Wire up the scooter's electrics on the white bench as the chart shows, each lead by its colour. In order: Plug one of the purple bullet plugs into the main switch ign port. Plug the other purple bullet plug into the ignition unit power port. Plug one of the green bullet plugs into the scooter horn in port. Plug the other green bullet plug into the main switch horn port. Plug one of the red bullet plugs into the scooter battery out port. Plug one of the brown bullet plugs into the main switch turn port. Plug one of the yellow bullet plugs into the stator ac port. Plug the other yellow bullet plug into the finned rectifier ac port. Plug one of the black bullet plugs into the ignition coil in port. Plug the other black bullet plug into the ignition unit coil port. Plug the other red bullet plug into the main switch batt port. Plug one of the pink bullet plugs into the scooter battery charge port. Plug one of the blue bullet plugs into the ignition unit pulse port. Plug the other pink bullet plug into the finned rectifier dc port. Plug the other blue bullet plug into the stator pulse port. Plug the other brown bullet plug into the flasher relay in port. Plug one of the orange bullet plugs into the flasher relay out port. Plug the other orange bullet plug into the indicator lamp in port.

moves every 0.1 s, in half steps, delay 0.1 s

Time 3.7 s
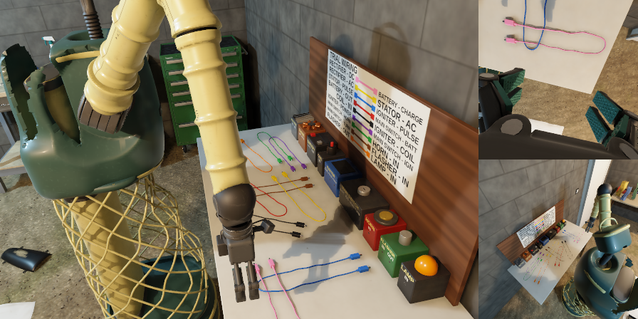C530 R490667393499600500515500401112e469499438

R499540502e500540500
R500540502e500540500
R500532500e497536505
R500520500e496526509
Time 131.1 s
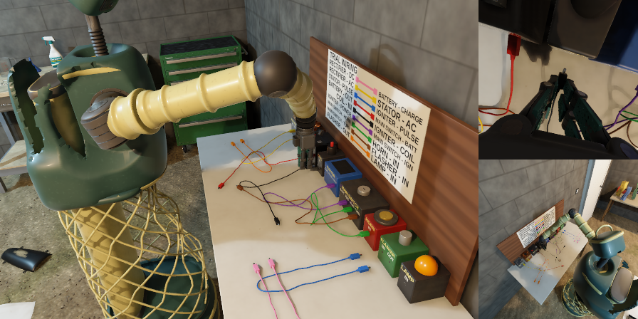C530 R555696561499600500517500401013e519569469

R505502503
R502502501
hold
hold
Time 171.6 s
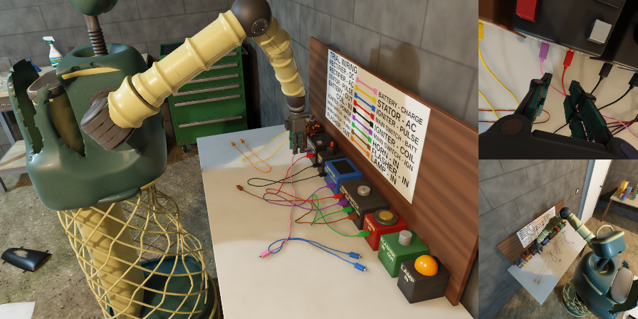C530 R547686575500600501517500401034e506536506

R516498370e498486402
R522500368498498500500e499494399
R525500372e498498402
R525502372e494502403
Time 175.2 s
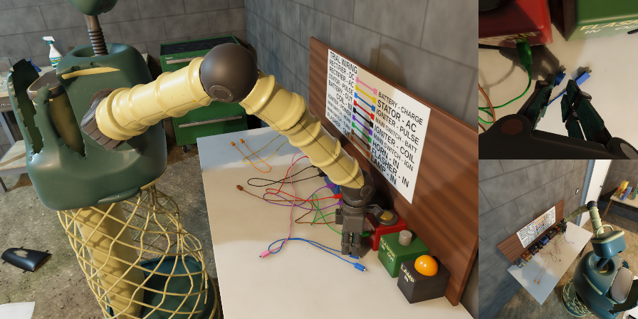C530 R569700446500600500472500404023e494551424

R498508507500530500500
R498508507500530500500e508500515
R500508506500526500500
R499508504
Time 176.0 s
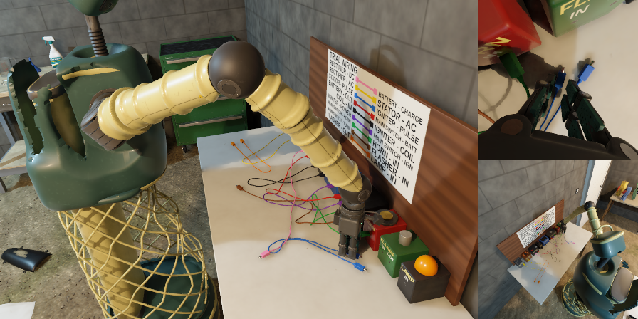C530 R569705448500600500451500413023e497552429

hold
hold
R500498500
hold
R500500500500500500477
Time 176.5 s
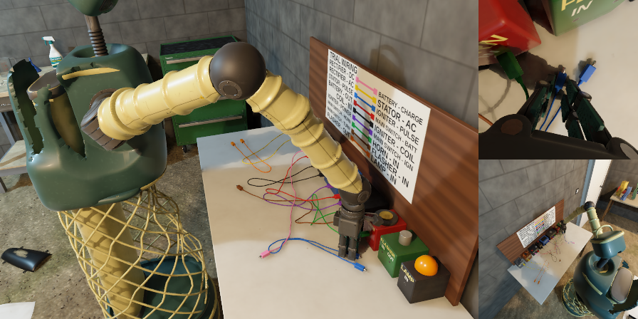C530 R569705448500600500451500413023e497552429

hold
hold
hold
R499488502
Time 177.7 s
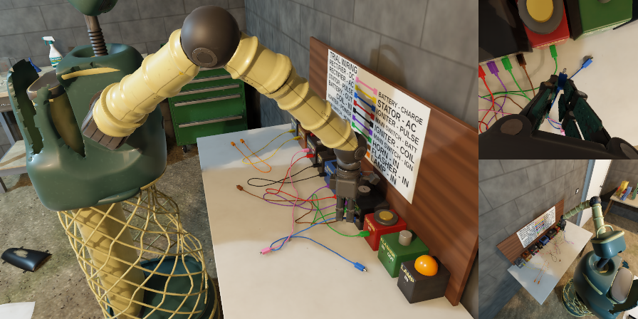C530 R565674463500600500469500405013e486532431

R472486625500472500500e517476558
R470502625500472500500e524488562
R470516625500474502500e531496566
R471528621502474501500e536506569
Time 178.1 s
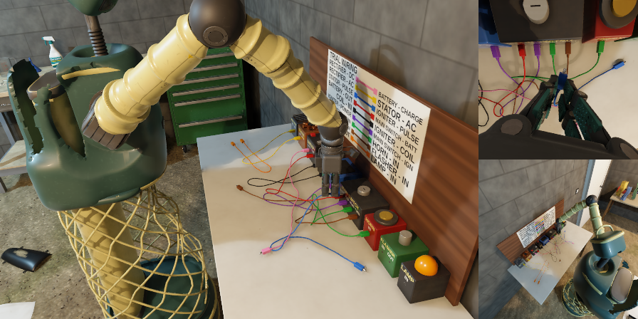C530 R559674490500600499489499401013e491528446

R472544617502474500500e542514574
R477556613502474500500e547526579
R484564609502476500500e552536584
R496564604502480500500e549544580
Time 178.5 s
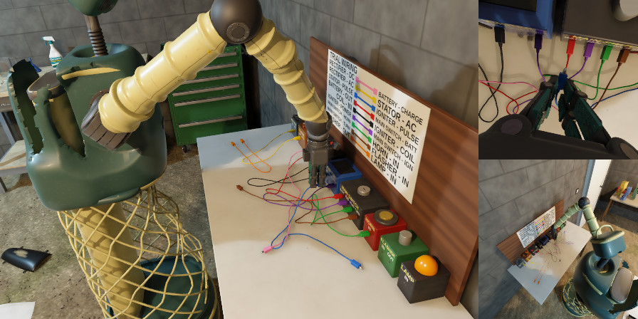C530 R554685515500600499508499400013e501533464

R510556595502484500500e545548573
R521542575502488500500e537546555
R532528552e527540534
R530516528e517530516
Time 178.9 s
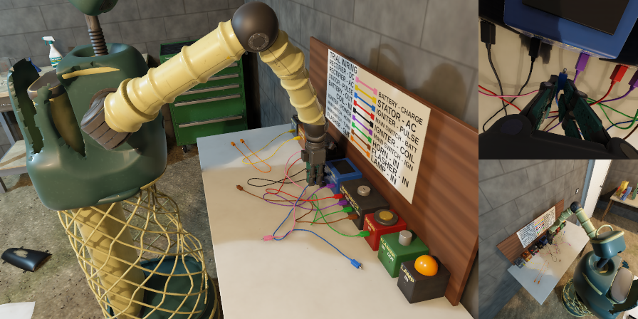C530 R559695531499600500517500401013e509542476

R519506512e508514506
R509500504e502504501
R504498501e502502500
R502500500e500502500
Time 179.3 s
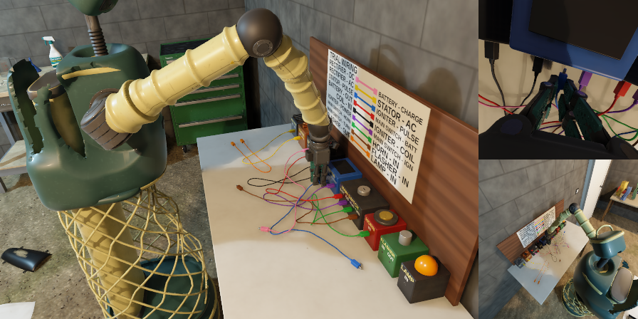C530 R561696533500600500517500401013e511545477

hold
hold
hold
hold
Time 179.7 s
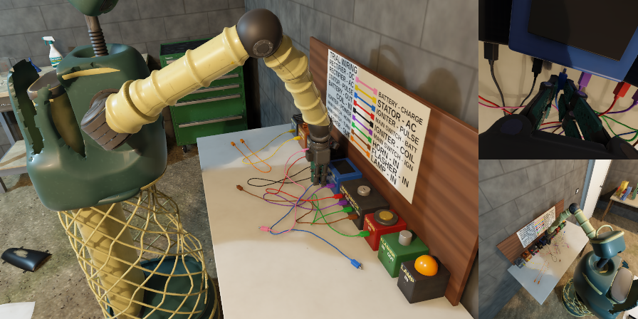C530 R562696533500600500517500401013e510545477

hold
hold
R501498504
R504496507
R506494507
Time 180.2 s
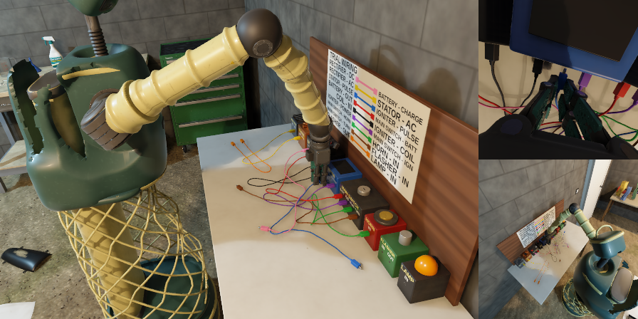C530 R562696534500600500517500401013e511545477

R507496504
R509500504
R511500503
R511500503
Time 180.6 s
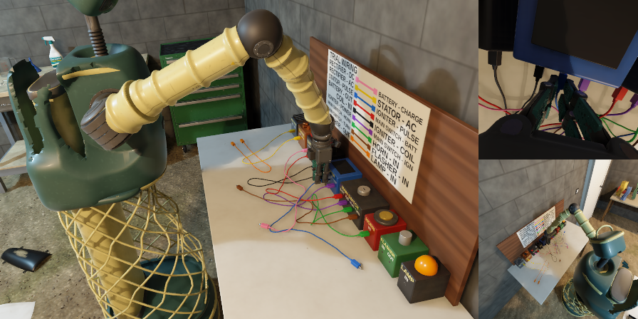C530 R564696534500600500517500401013e511546478

R513498503
R515498502500500498500
R517498502
R519498503
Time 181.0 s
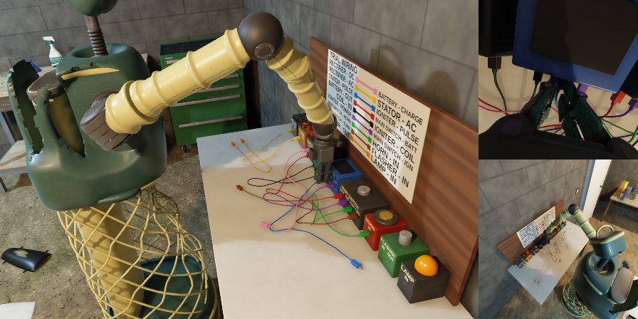C530 R566696535499600500517500401013e512547478

R517498504
R500500500500500498500
hold
hold
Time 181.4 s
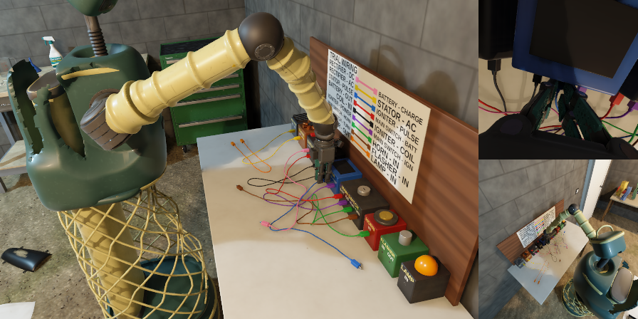C530 R566696535499600500517500401013e511546479

hold
hold
hold
R498498500501500498500
R496498499
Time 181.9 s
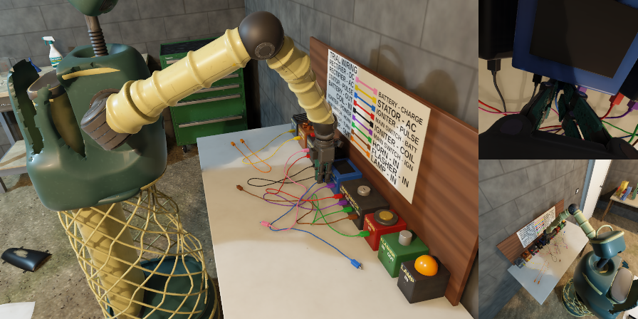C530 R566696535499600500517500401013e511546478

hold
hold
R498498500
hold
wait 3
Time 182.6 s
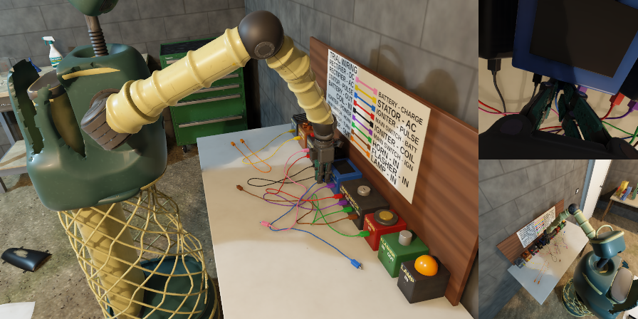C530 R566696535500600500517500401013e511546478

hold
hold
hold
R500500500500500500517
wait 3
R498494500
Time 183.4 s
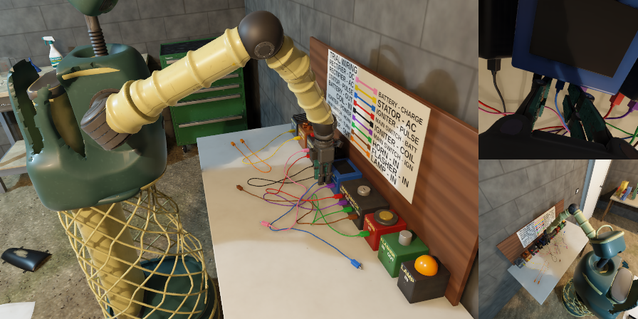C530 R566696535500600500517500401030e511546478

R493480498
R483466490498500500504
R463460468
R445466448500492500500
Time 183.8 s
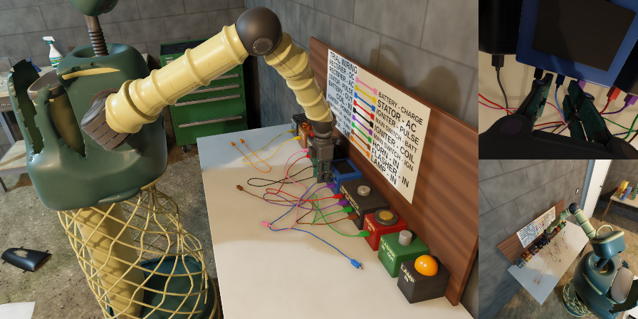C530 R563691533500600500517499401033e508540476

R435482438500464500500e469470427
R435496438500438500500
R441504445500426502500
R445506452499424502500
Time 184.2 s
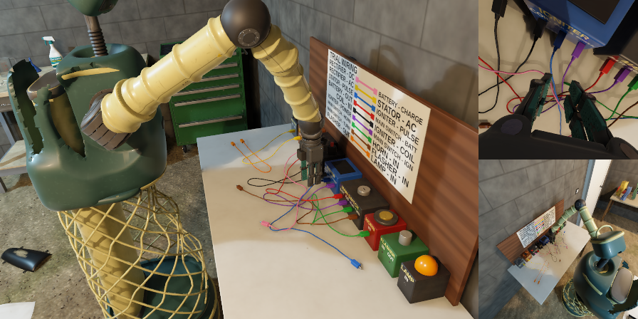C530 R549688520501600500548500412034e501535460

R448508457498426500500e485510434
R451508461498426500500e485514434
R453510462500426500500e482512438
R455510462500426500500e481514443
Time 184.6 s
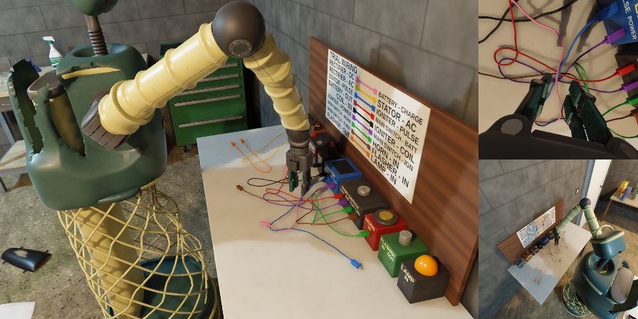C530 R538689510500600500588500453034e497537446

R456508464498426500500e481514443
R454508464498426500500
R453510462498426500500
R453512460500426500500e477512448
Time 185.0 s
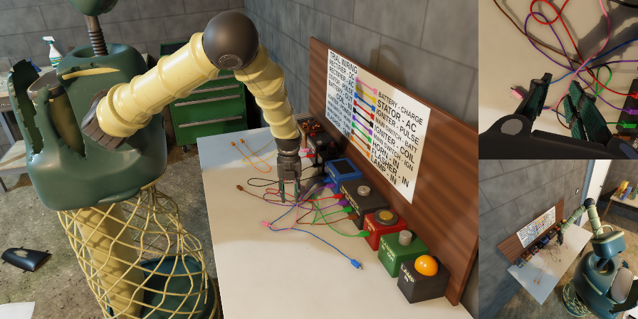C530 R528691502501600500600500508034e493540434

R448512459500426502500e474514445
R448512458498428500500e475510451
R450516459498434500500
R454522464500444500500
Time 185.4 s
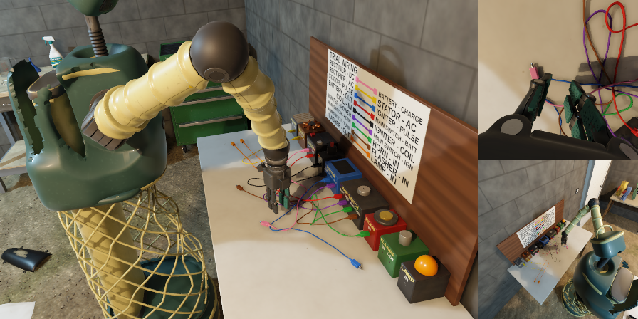C530 R517694493500600500580500560034e487542423

R464530472500460500500
R479530481498476500500e504518493
R490522492498488500500
R498512499
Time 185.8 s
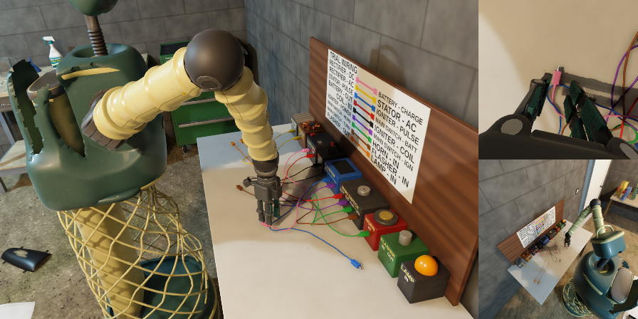C530 R510700487500600500561500579034e487545421

hold
R500500502
hold
hold
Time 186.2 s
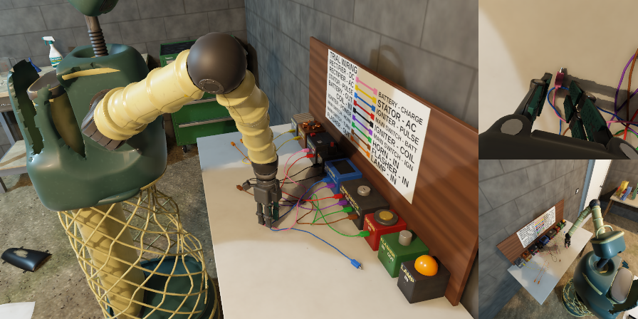C530 R510701487500600500561500579034e488546421

R498500500500500500491
R500502498500498500500
R501506498500494500500
R501510496500492502500
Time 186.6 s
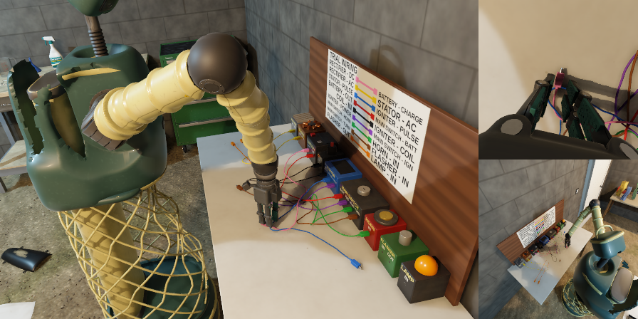C530 R510702487500600500560500580025e488546421

R499510496500494502500
R500510498
R498510500
R499512502
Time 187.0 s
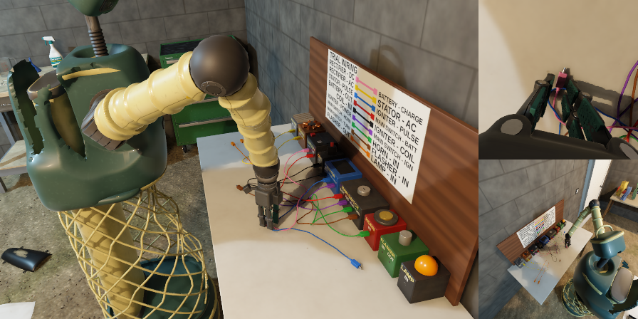C530 R510704486499600500557500582025e489548422

R500508502
hold
R500500500
hold
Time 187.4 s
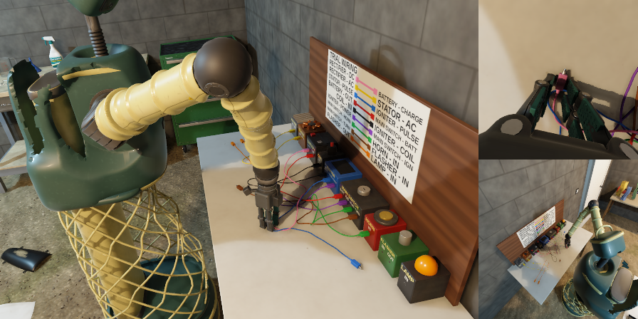C530 R510706486499600500557500582025e490548422

hold
R500500502500500500475
hold
hold
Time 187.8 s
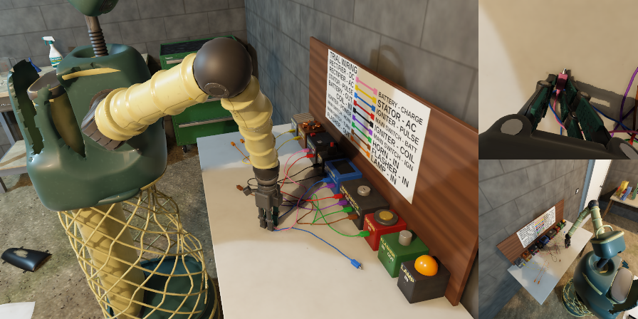C530 R510706487499600500557500582013e490548422

hold
hold
R498486500
R498466500e478480485
R499438502500506498500e462462481
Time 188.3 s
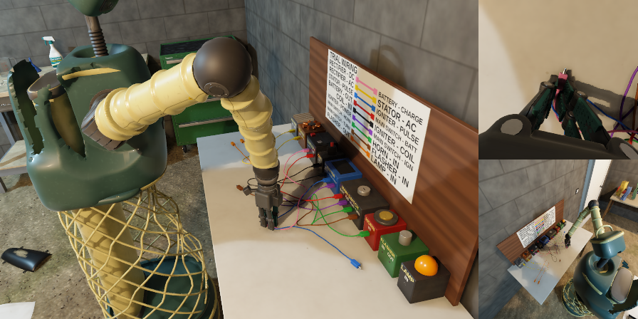C530 R510704486500600500557500582013e488546421

R495412505500514500500e448444480
R487394516500520500500e438434483
R478386526498524500500e435430490
R467388539499528502500e441430505
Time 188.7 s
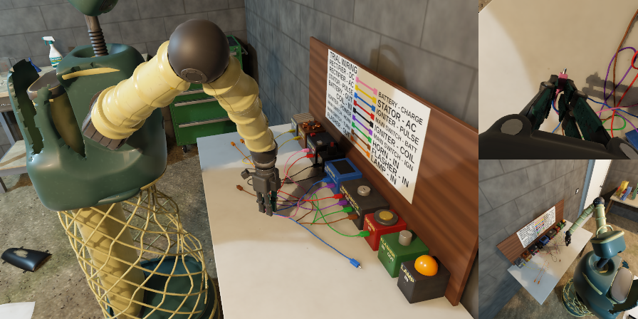C530 R509684489501600501566499575013e475532417

R458394554499530502500e449432517
R451404568500532502500e461434533
R447414577500532502500e471434547
R448424587500534502500e481434563
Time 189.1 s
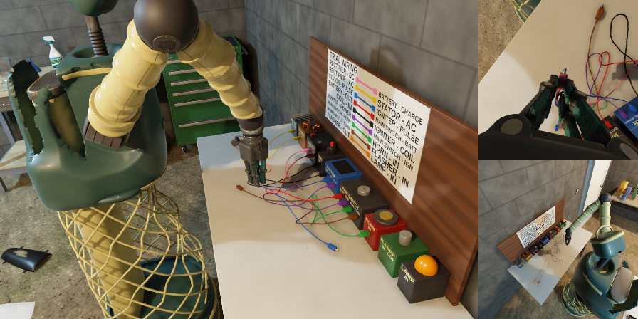C530 R499661501501600500582499558013e465517424

R450432595500536502500e487436578
R452442603500536502500e493438593
R455450608500538502500e497444602
R456454612502540501500
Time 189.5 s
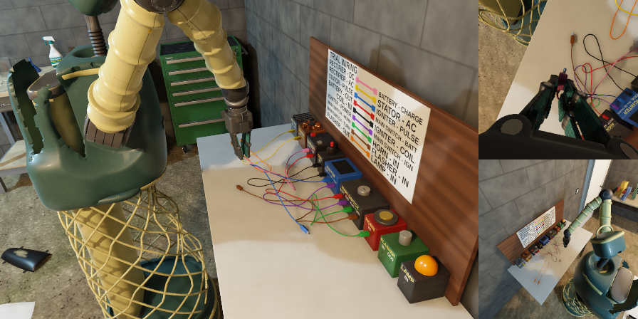C530 R489647522501600499594500534013e463502445

R457458614502540501500
R462462617502540501500
R471468621502542501500e491468612
R486482623502542501500
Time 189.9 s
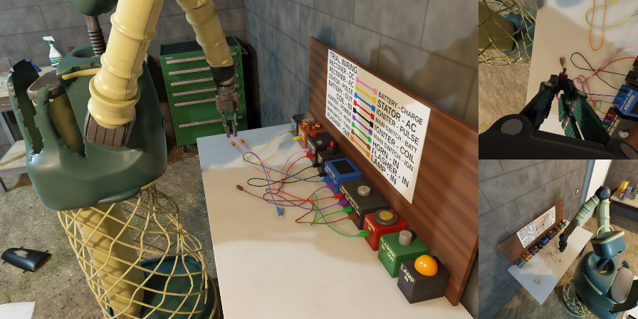C530 R481638547501600499600499504013e459492471

R503496625502542501500
R520510627502542501500
R531520624502542501500
R539526620502542501500e525524622
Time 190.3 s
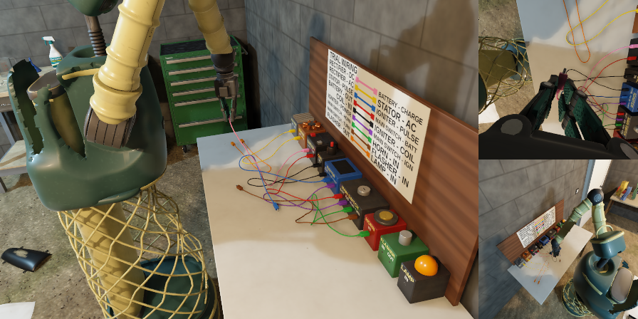C530 R483638573500600499596500472013e461491500

R541526620502542500500e520530619
R541528620502542500500
R539528620502540500500
R540532618502540500500
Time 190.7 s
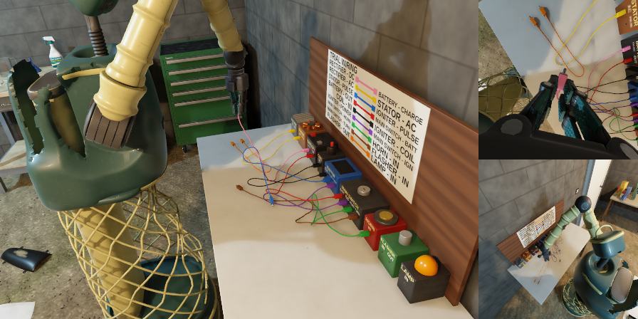C530 R492644599499600499582500443013e465499526

R544538615501540498500e518552603
R549552605501538498500e542570582
R553568594504536499500e564586564
R556582581504536499500e578598548
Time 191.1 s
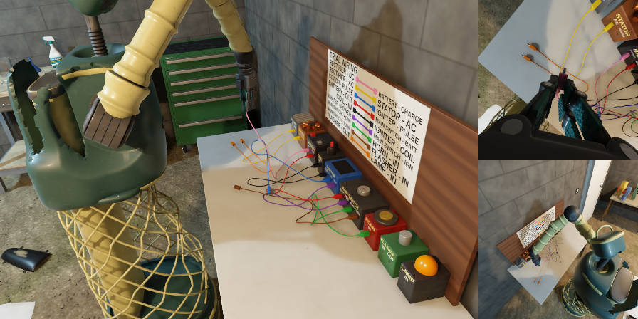C530 R502653622499600499563499422013e474514544

R557590570502536500500e589612533
R557596562501534498500e582618531
R558598559501532498500e553610546
R561596561501530498500e530602561
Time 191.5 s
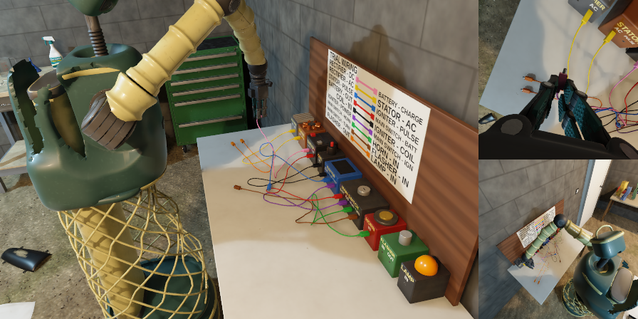C530 R515673637499600499540499408013e491538552

R563592562501528498500
R566580557501524498500e531608540
R569564551503520497500e548616509
R565544537503514497500e546602493
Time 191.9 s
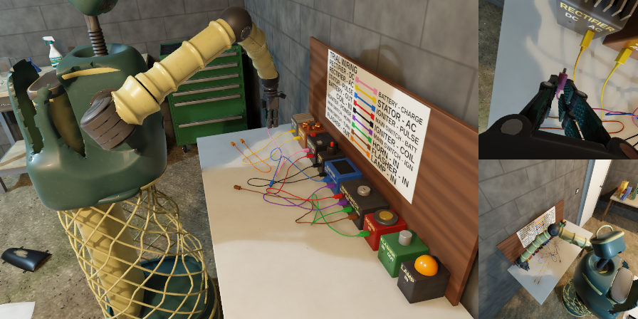C530 R530691649499600499522499402013e498563560

R555528523e533580494
R537514515501502498500e522554490
R517506508e514530490
R507502502e511518493
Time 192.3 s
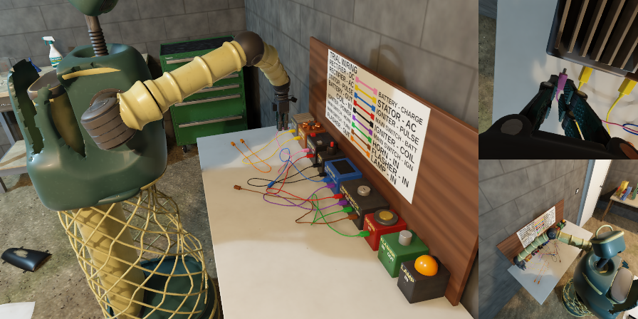C530 R540696654500600500517500402013e504575558

Re510514491
R500502502
hold
R500500500
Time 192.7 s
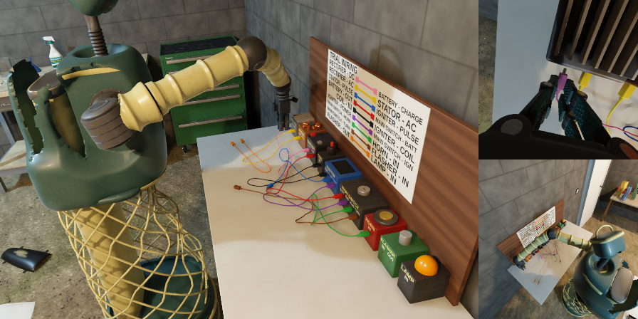C530 R541696654500600500517500402013e505577557

hold
hold
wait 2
R501496504
R506496507
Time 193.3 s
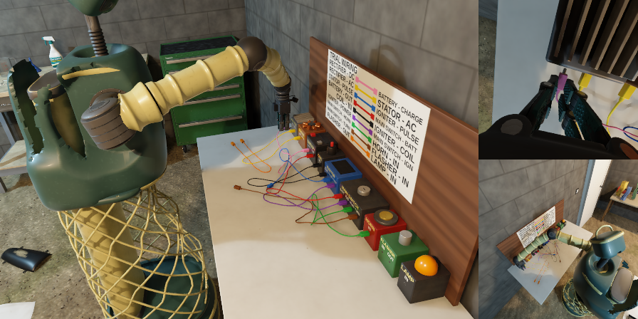C530 R541696654500600500517500402013e505577557

R508498506
R511500501
R511500501
R513498501500502500500
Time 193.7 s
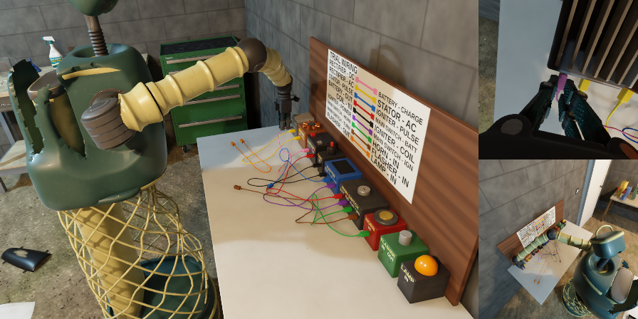C530 R543696655500600500517500402013e505579558

R513498501
R515498502
R517498502
R519498503
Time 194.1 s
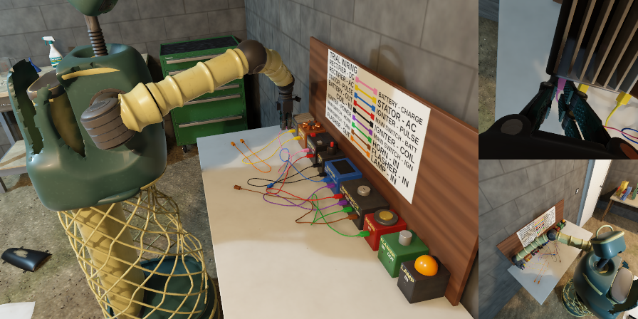C530 R544696656499600499517500401013e505581558

R521498503
R500500500500500500500
R500500500501500498500
hold
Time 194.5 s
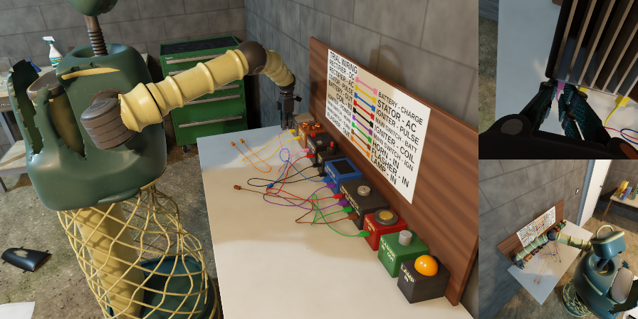C530 R545696656499600500517500401013e505580558

hold
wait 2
R500498498
R498498499
R497498497500500498500
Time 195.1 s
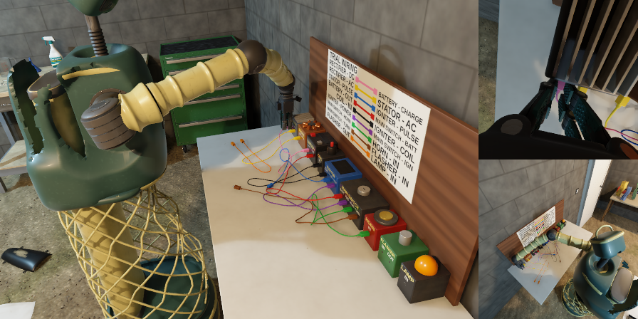C530 R545696656499600500517500401013e505580558

hold
hold
R500498498500500500500
hold
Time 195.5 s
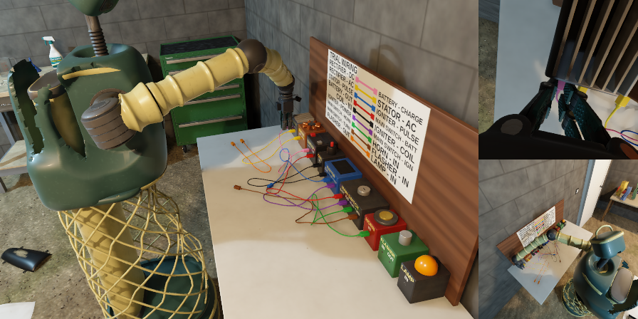C530 R545696656500600500517500402013e505580558

hold
hold
R500500500500500500500
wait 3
R500500500500500500517
hold
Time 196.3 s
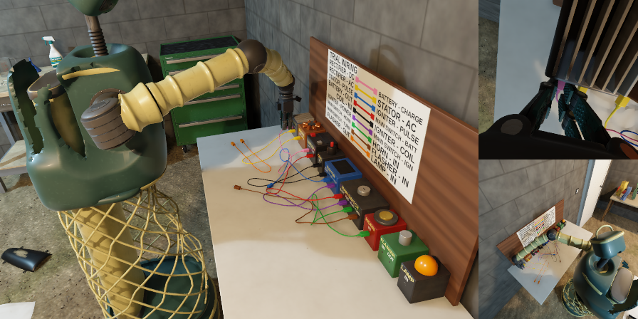C530 R545696656500600500518500402013e505580558

hold
hold
hold
R495486497
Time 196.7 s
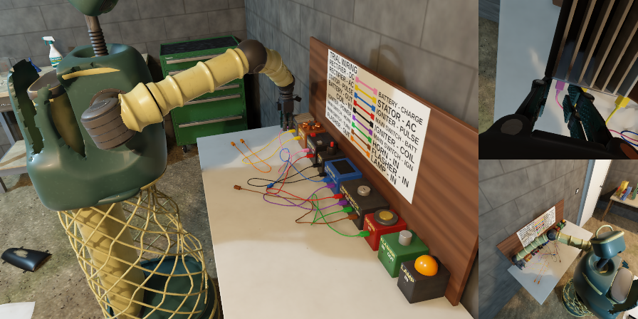C530 R545696656500600500518500402030e505580558

R490468492500502500504
R476460469500498500500
R460462438500492500500
R456472414500472500500e518430425
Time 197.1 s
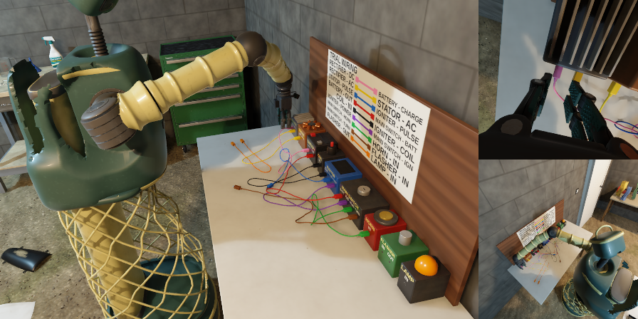C530 R539689649500600500520500402034e505568552

R460484407498442500500e525452413
R467496411499424502500e530474414
R475502418499420502500e528486416
R482504422500420500500e528498423
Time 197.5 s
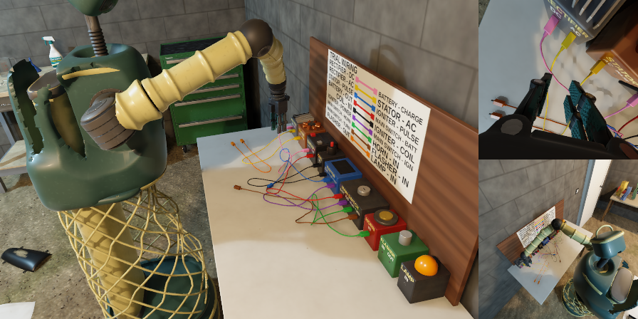C530 R532687629500600500565500424034e511560533

R485506425500420500500e526504423
R488508429498420500500e524510426
R489508433498420500500e522512431
R488506437498420500500e518510432
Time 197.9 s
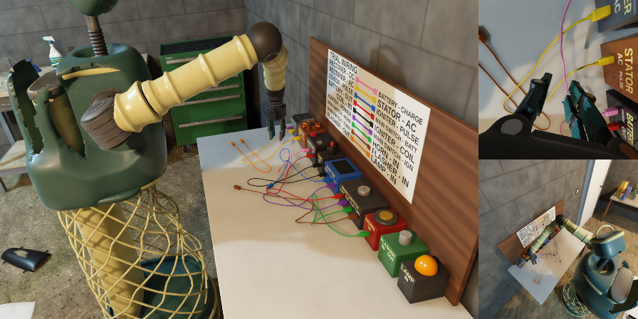C530 R529689614500600500597500476034e516561517

R488506437498422500500e516512432
R488508437498422500500e514512433
R491506438500420502500e512512433
R491506438500420502500e508510434
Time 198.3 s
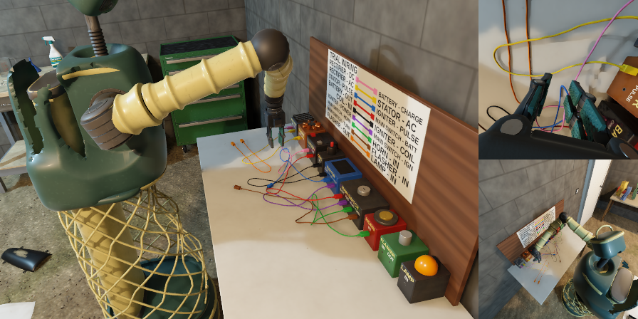C530 R527690600500600500593500536034e519563501

R491506438500420500500e507512436
R489506439498422499500e505512439
R489506439498422500500e503510439
R488508437500420500500e500510436
